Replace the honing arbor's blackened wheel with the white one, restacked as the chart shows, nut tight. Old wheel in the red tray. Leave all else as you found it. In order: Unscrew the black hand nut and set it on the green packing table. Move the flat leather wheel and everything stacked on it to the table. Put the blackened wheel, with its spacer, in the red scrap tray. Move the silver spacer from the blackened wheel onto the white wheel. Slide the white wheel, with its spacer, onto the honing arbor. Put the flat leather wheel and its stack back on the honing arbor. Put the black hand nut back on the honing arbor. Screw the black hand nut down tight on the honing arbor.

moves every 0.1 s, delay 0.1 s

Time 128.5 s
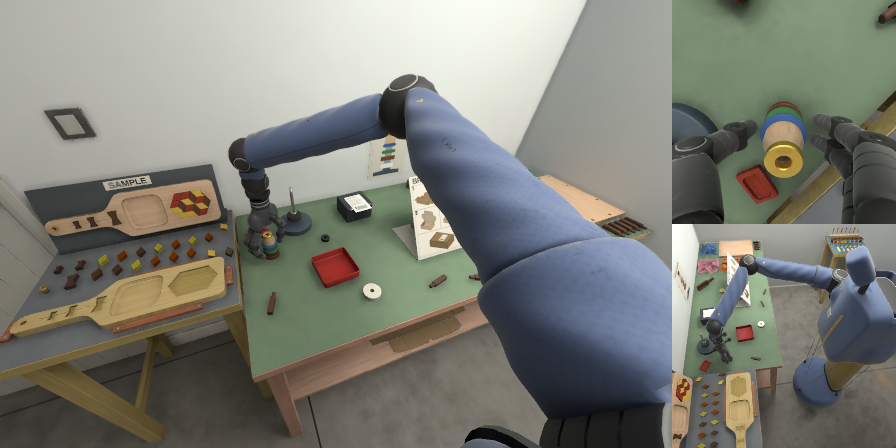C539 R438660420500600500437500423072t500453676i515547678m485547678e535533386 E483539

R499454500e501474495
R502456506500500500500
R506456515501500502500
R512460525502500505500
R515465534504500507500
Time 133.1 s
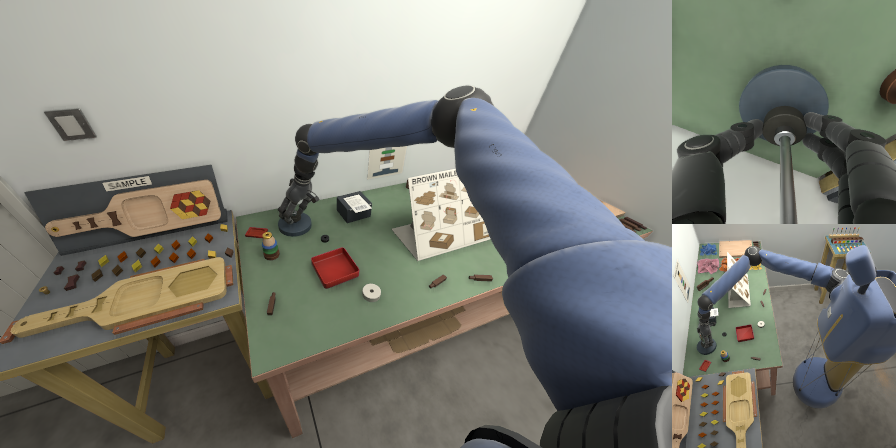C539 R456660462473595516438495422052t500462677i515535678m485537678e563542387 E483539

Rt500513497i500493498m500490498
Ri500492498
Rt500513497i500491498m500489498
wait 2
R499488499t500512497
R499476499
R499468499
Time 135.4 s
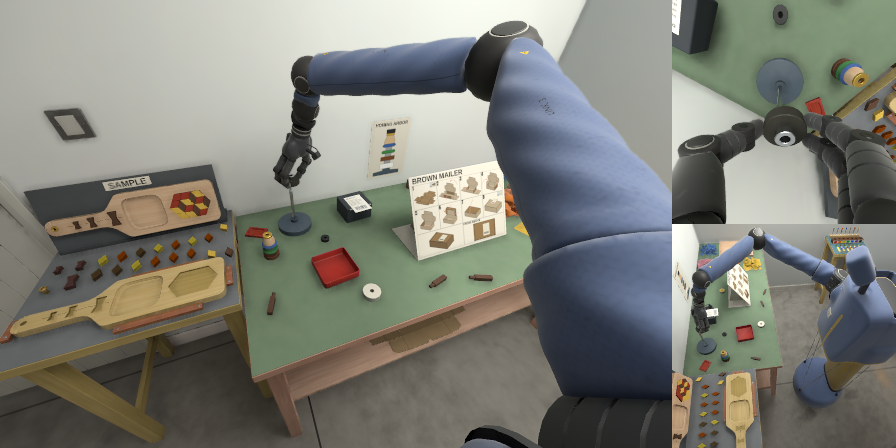C539 R462616454473595516440496420049t500464676i515534678m485536678e578517380 E483539

R528521455499495500500e542512493
R527524456499495500500e539514493
R527526457499495500500e539516492
R527526457499495500500e538516491
R527526457499495500500e535517491
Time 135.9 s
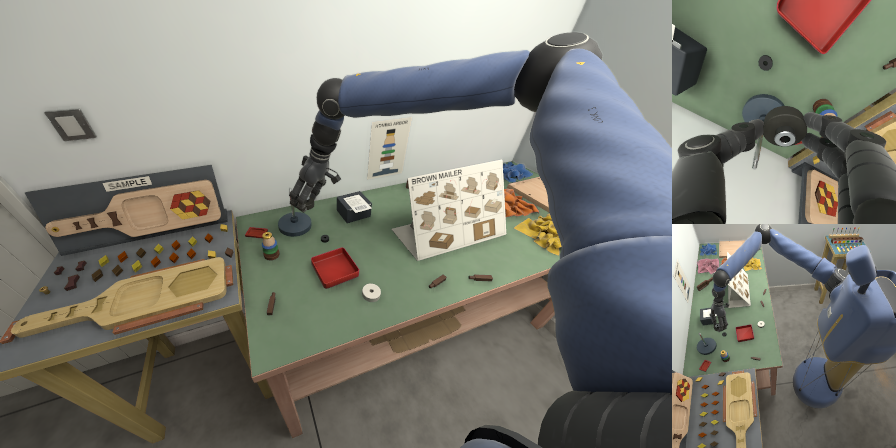C539 R476628431471595514447496416049t500464676i515534678m485536678e599523375 E483539

R527525457499495500500e533516490
R527526458499495500500e533516489
R527527458499495500500
R525527460499495500500
R523526464499495500500
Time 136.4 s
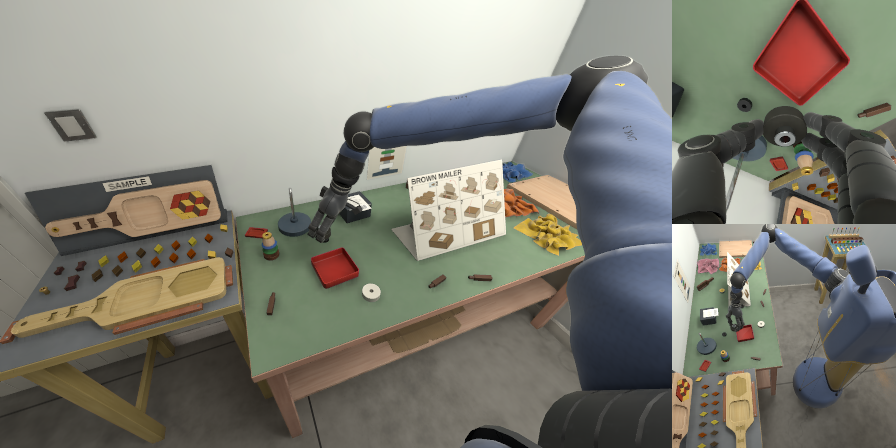C539 R490643410470595511454495411049t500464676i515534678m485536678e616531369 E483539

R516523474
R509518485500498499500e509510497
R502510493e501504500
Re501502500
hold
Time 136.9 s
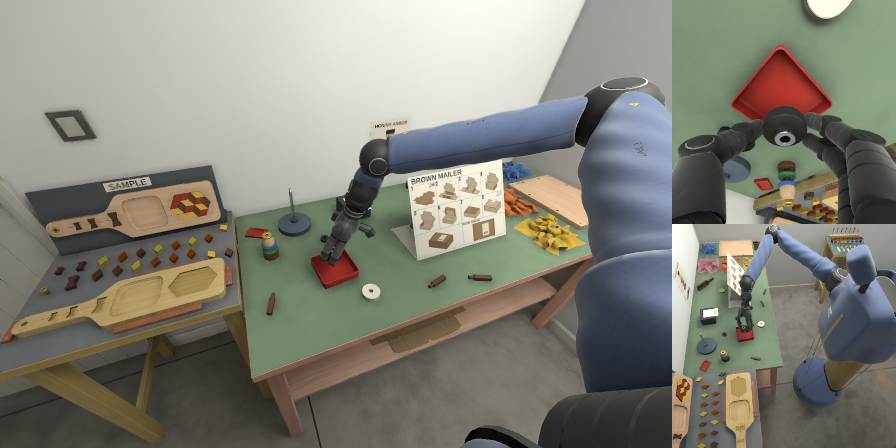C539 R495652400470595509458496409049t500464676i515534678m485536678e620535367 E483539

hold
hold
hold
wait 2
R501509499
R503521499
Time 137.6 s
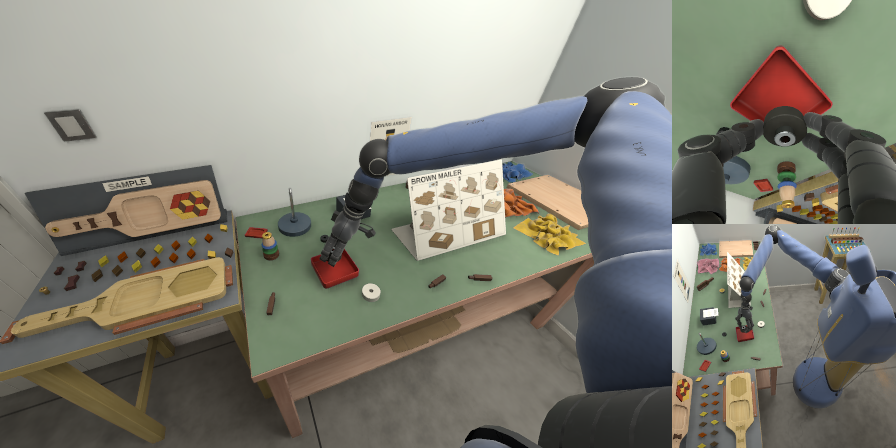C539 R496654400470595509458496409049t500464676i515534678m485536678e621536367 E483539

R502529499e499517503
R500529499e499516503
R499524499e498514503
R500516498e501511501
R500510499e500508501
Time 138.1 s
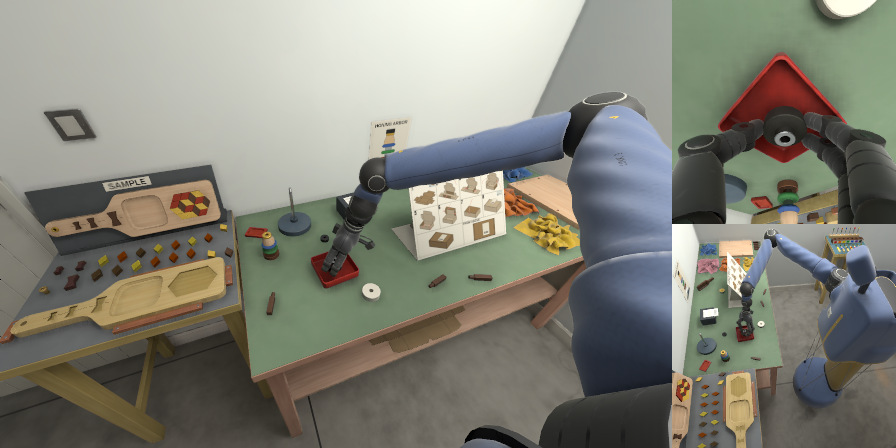C539 R496667400470595509458495409049t500464676i515534678m485536678e619543369 E483539

R500507499e502507500
R500503499e500504500
R500503499
hold
hold
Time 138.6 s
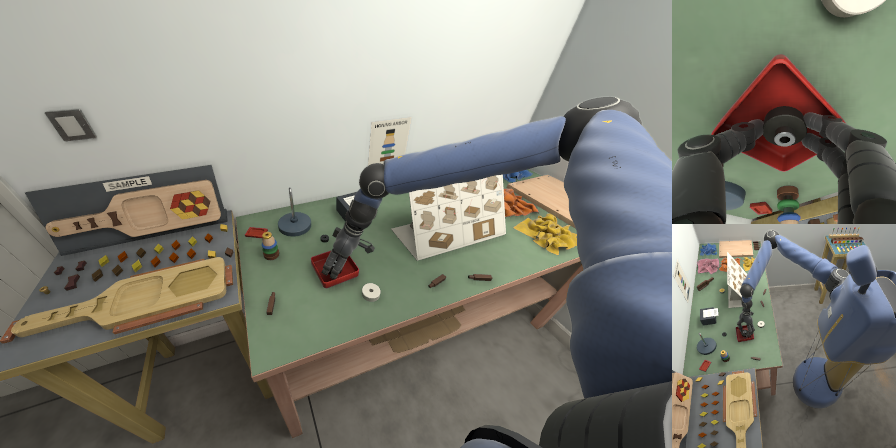C539 R496668401470595508458495409048t500464676i515534677m485536678e619544369 E483539

hold
R500500499t500506499i500496500m500495499
R500498499t500499500i500499500m500499500
Rt500499500i500501500m500501500
R499498498t500498500i500503500m500503500
Rt500497500i500504500m500504500
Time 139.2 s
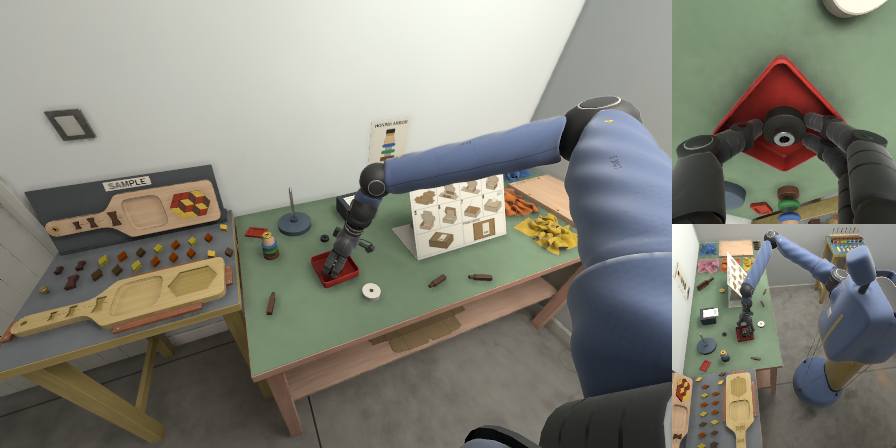C539 R496668400470595509458495409052t500461677i515535677m485538678e619543369 E483539

R499496499t500495500i500506500m500505500
R499490499t500496500i500506501m500503500
R499483499500500499500i500504501
R498483500498500494500
R497486500496500488500
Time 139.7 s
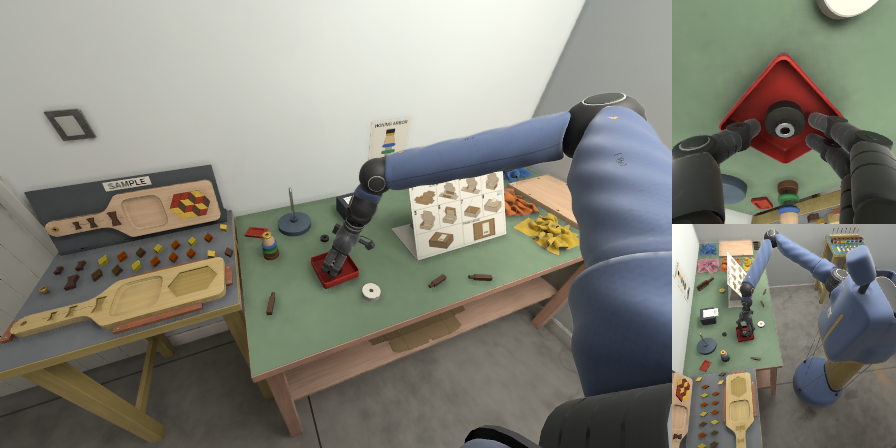C539 R496663401473596508458496409062t500457677i515542678m485541678e617540370 E483539

R496488501496500485500
R496488501496500484500e451476518
R497489500496501485500e451479516
R498490499497501487500e459483512
R499494499498500492500
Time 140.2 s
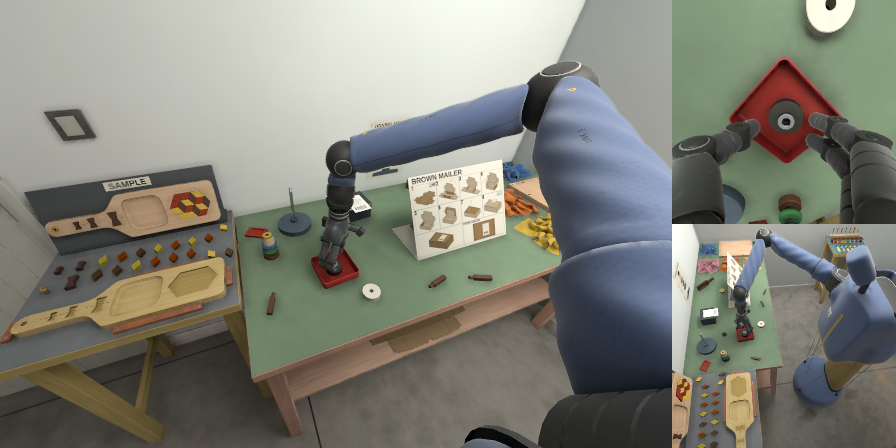C539 R496659401497600501457499410062t500457677i515542678m485541678e596529378 E483539

hold
R500499499500500499500
hold
hold
Rt500493502i500507502m500507502
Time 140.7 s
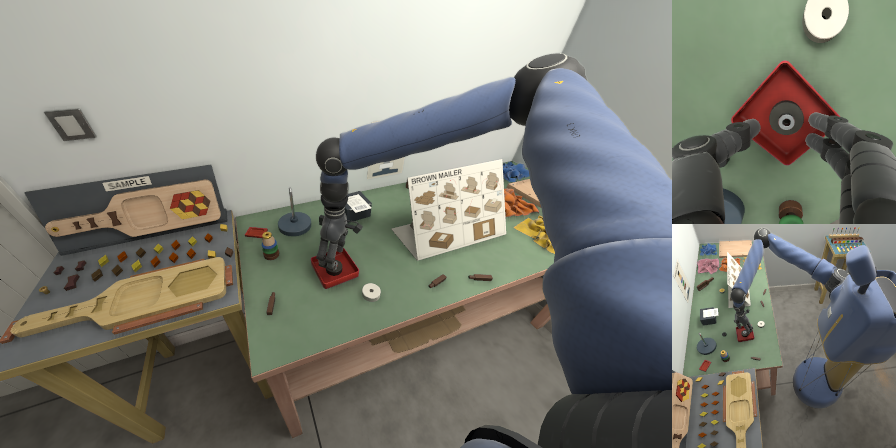C539 R496658401500600500457500410062t500457677i515542678m485541678e593528379 E483539

Rt500477505i500521504m500521504
Rt500466503i500538502m500538502
Rt500464498i500538498m500538498
hold
Rt500486497i500513497m500513497
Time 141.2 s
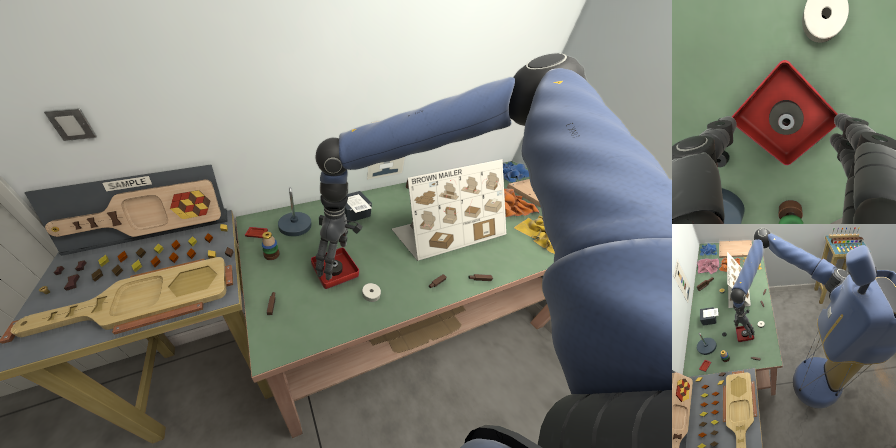C539 R496658401500600500457500410147t500415679i515585680m485585680e593528379 E483539

Rt500491497m500506498
Rt500495498
Rt500503499i500496499m500497499
Rt500513500i500488500m500488500
Rt500513500m500488500
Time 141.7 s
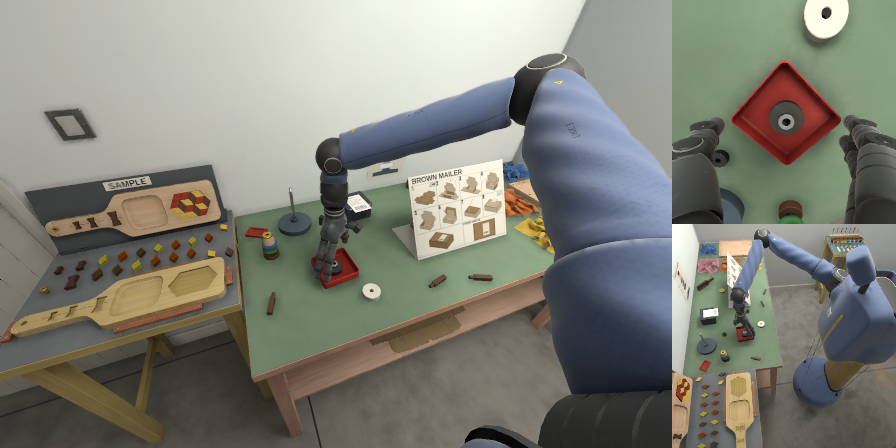C539 R496658401500600500457500410148t500414677i515584679m485584678e593528379 E483539

Rt500511500i500489500m500489500
Rt500507500i500490500m500489500
Rt500506500i500490500m500489500
Rt500505500i500490500m500489500
Rt500506500i500490500m500489500
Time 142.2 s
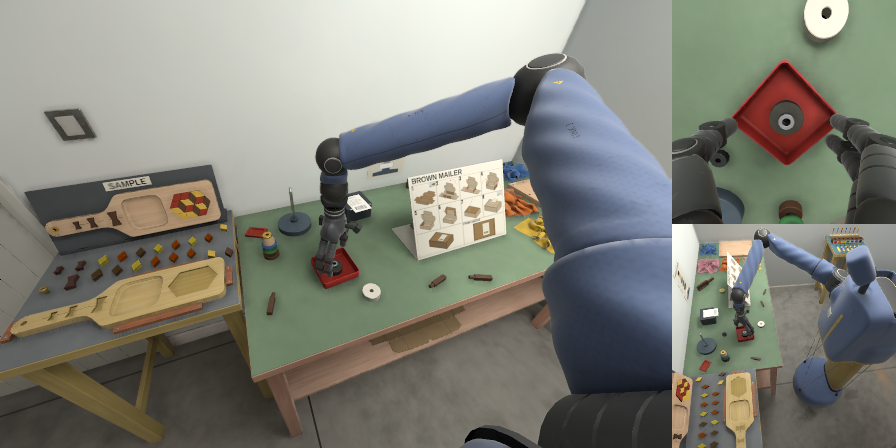C539 R496658401500600500457500410116t500428677i515568679m485566678e593528379 E483539

Rt500507500i500490500m500489500
Rt500508500i500489500m500489500
Rt500508500i500489500m500489500
Rt500509500i500489500m500488497
Rt500509500i500489495m500488491
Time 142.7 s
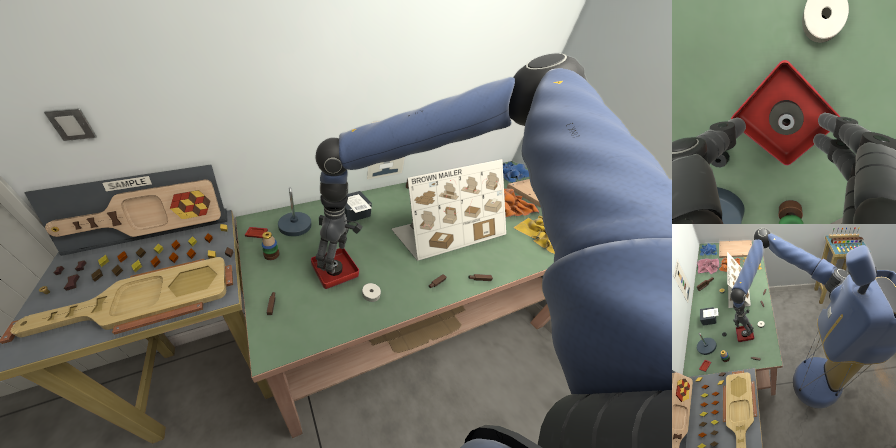C539 R496658401500600500457500410088t500440677i515551679m485549678e593528379 E483539

Rt500509500i500488490m500488486
Rt500509500i500487483m500489486
Rt500511494i500489487m500490491
Rt500512488i500490492m500490495
Rt500512484i500492497m500493498
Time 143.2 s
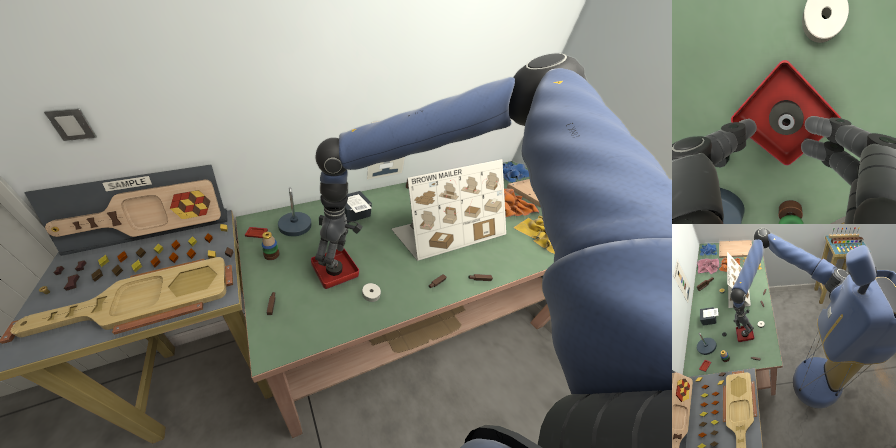C539 R496658401500600500457500410051t500457671i515532661m485530661e593528379 E483539

Rt500511487i500496499
Rt500509493i500497500m500498500
Rt500507498i500498500
Rt500505500
Rt500494504m500499500
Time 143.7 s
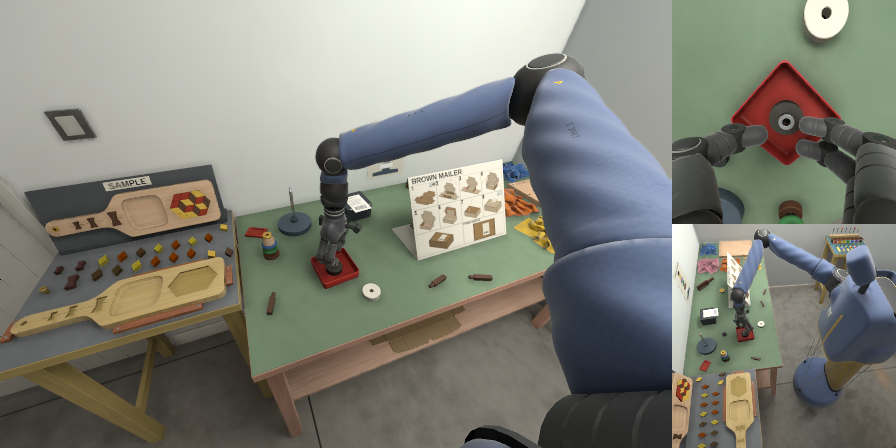C539 R496658401500600500457500410032t500471659i515526660m485525660e593528379 E483539

Rt500502500m500500501
Rm500501500
Rm500501500
hold
hold
hold
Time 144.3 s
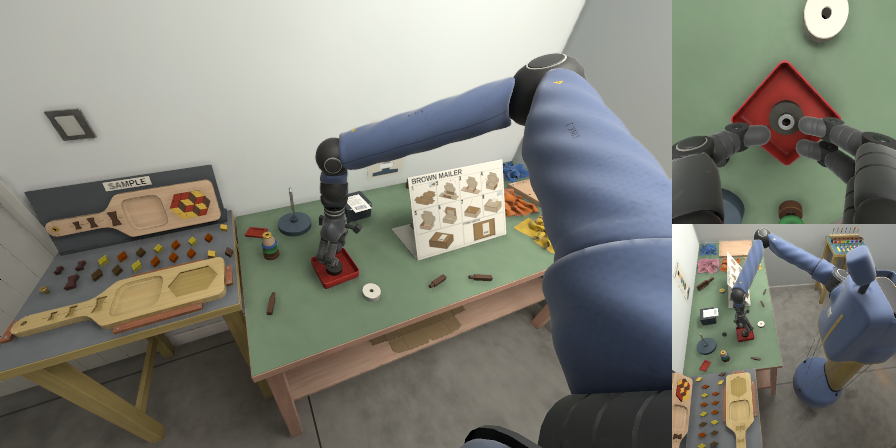C539 R496658401500600500457500410030t500473658i515526660m485525660e593528379 E483539

Rm500499500
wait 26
R499507499
R499515499
R499520498
R499518499
R499514498
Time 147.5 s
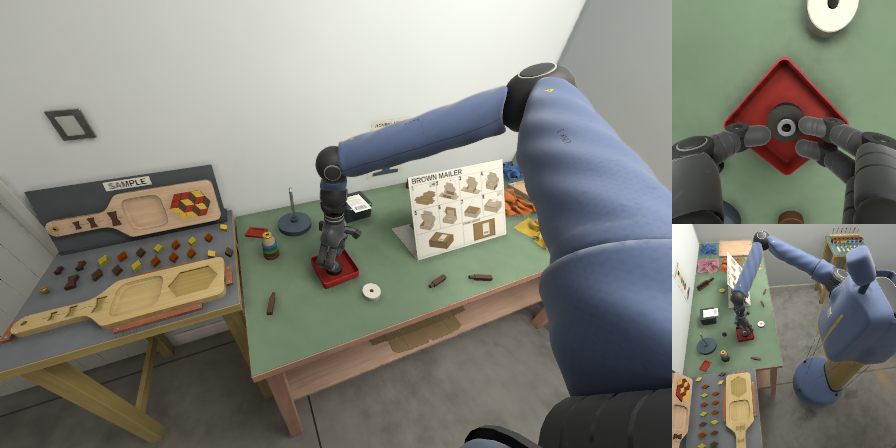C539 R496667401500600500457500410030t500473658i515526660m485525660e591533380 E483539

R499508499
R499505499
R500505499
R500503499
hold
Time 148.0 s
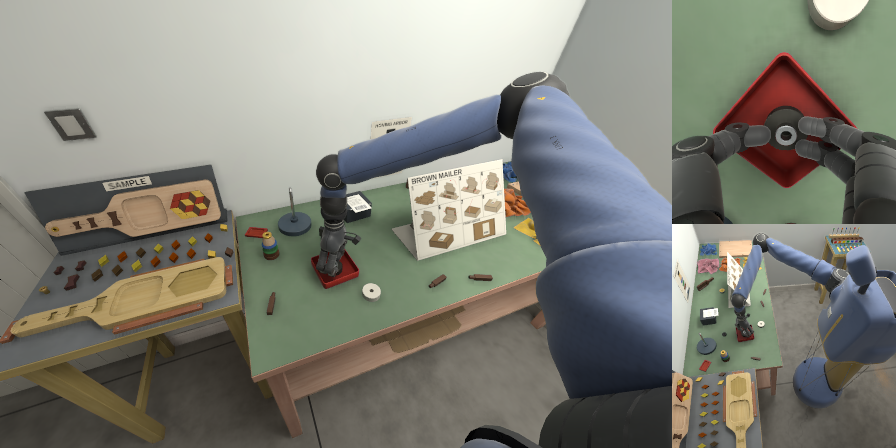C539 R496669401500600500457500410030t500473658i515525660m485525660e591536381 E483539

Rm500501501
Ri500500501
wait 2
R500500499
R500499499t500504501i500496501m500497501
Rt500505500m500496500
Ri500495500m500495500
Rt500503500i500495500m500495500
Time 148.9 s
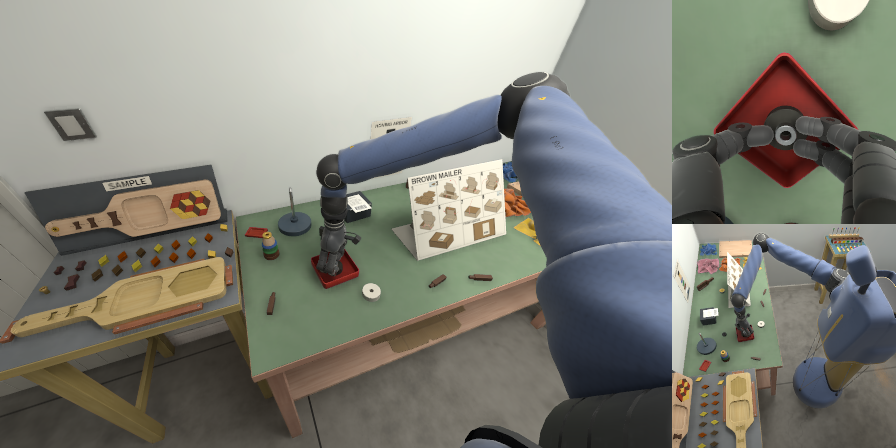C539 R496669401500600500457500410022t500477658i515521660m485521660e591536380 E483539

Rt500503500i500495500m500495500
Ri500495500m500495500
Rt500499500i500500501m500500501
Rt500500499i500499499m500500499
Rt500503498i500498499m500498499
hold
Rt500504499m500497499
Ri500497499
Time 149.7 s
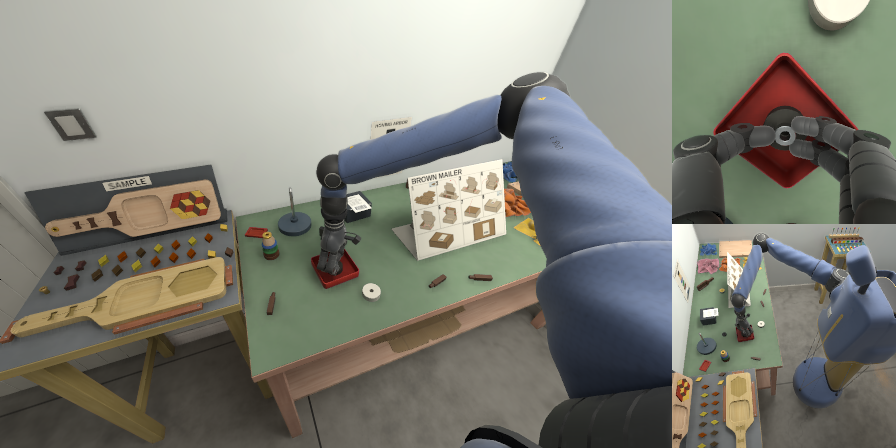C539 R496669401500600500457500410016t500479658i515518660m485517660e591536380 E483539

hold
hold
R499494499
R500490498
R501486497e502492498
R505485493
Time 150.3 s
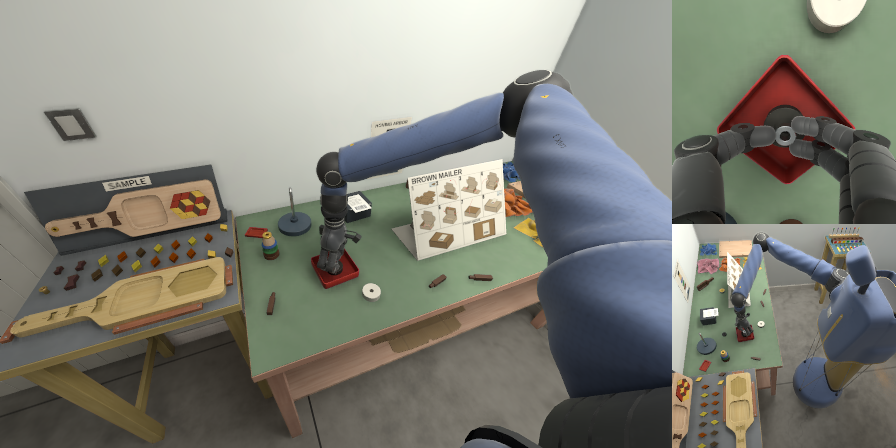C539 R496667400500600500457500410016t500479658i515518660m485517660e592534380 E483539

R513485485500498500500
R522487477500497500500
R528490472500496500500
R530493470500496500500e533496486
R531494469499496499500
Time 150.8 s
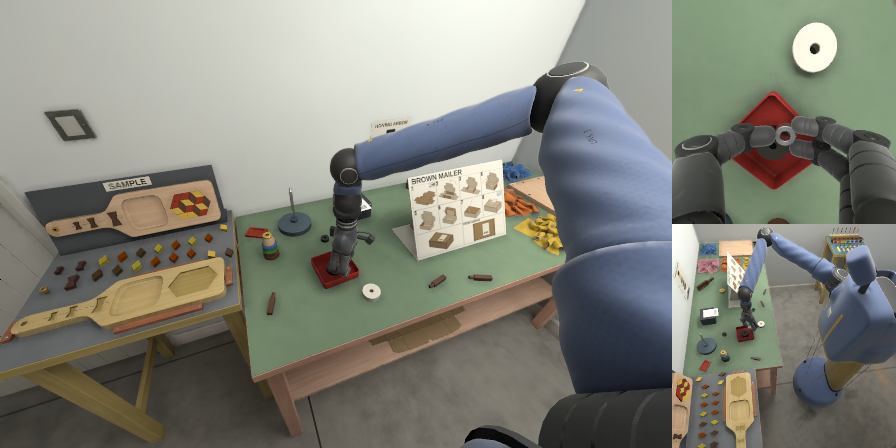C539 R507661389499600501462500408016t500479658i515518660m485517660e605530374 E483539

R530495470499496499500
R530497470499495499500
R529499472500495500500
R521503478500496500500e523505488
R513507486e511506494
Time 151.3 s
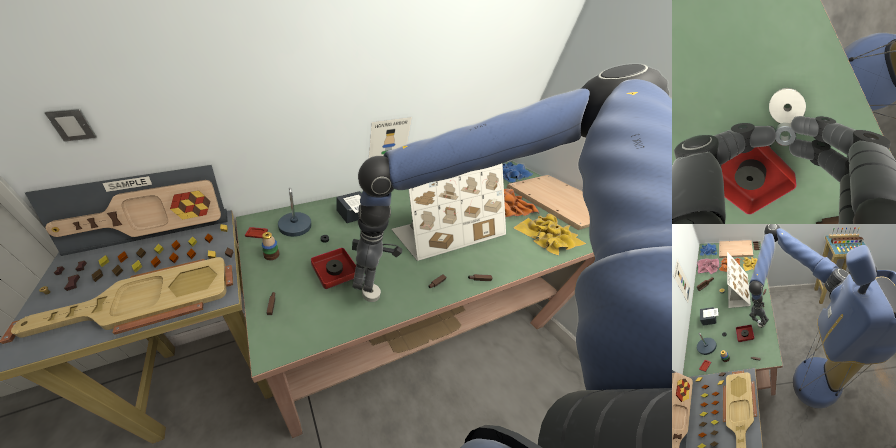C539 R522661375499600501469500405016t500479658i515518660m485517660e620531366 E483539

R504506493e505503498
Re502503499
hold
R500498499
hold
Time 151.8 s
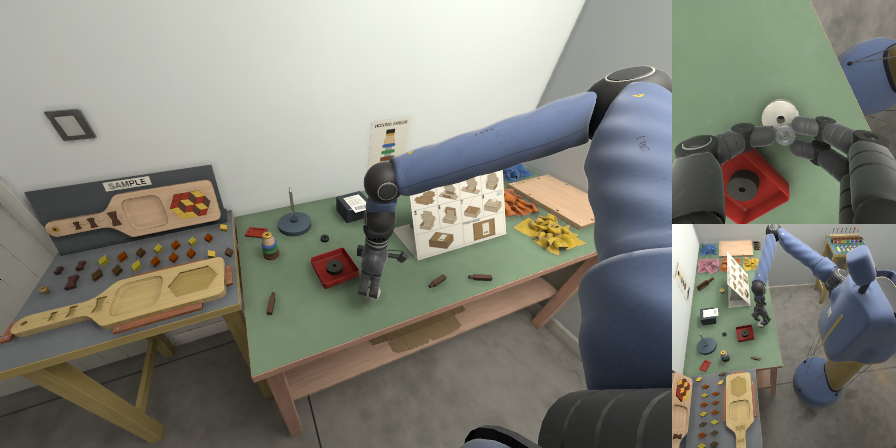C539 R523662374500600500469500405016t500479658i515518660m485517660e621531366 E483539

hold
hold
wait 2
R501507501
R503515503
R503517503
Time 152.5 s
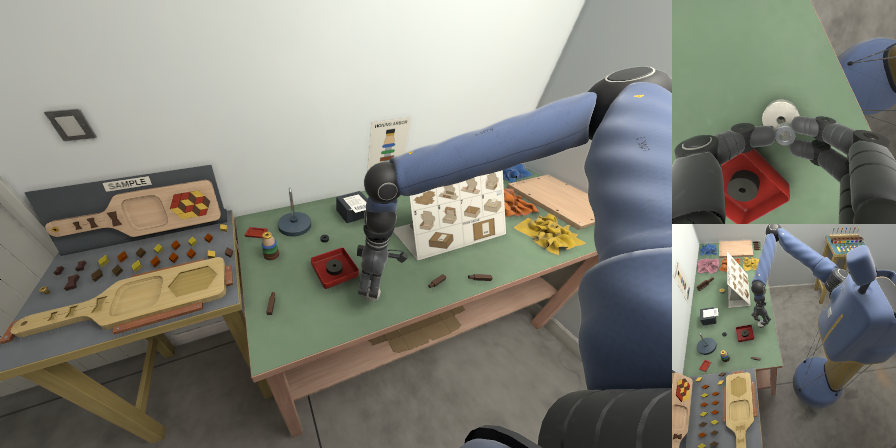C539 R524666375500600500469500405016t500479658i515518660m485517660e621534366 E483539

R501513502
R499509499
R499506498
hold
hold
